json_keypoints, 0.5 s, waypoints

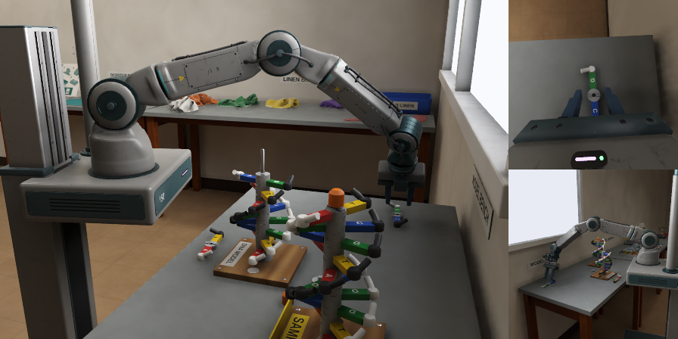R 741 180 834, 9 46 -88, 98 -18 1, 43. Base. Camera 489 -999 1253, -11 95 -28, 99 11 -1
{"arm": {"points": [730.2, 124.7, 939.7, 710.6, 185.7, 833.6, 772.2, 174.6, 834.2]}, "base": [0.0, 0.0, 0.000]}

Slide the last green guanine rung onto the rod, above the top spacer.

{"arm": {"points": [731.0, 124.2, 903.1, 710.9, 185.2, 797.0, 772.5, 174.1, 797.4]}}
